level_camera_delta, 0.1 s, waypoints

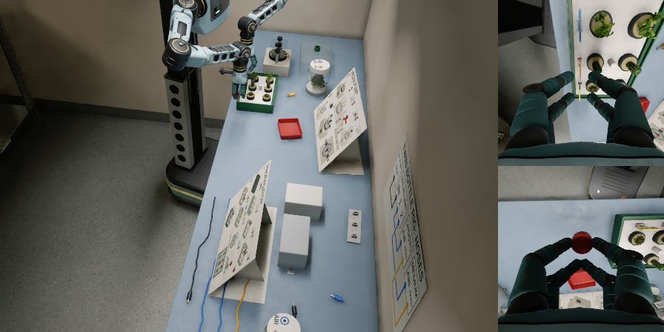R -12 1244 1667, 0 100 1, 15 -1 99, 24, tips 19 -18 130, 19 22 131, -19 5 130, -19 -6 130. L 15 1272 1905, -1 99 -14, 99 -1 -14, 19, tips 19 18 131, 19 -18 131, -19 -17 131, -19 17 131. Base. Camera 1425, 2 71 70, 100 -2 0

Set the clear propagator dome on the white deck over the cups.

R500500500499501500486t500509497i500483494m500487493r500513493 L517456514500499500500t500500500i500500500m500500500r500501500 B500500500
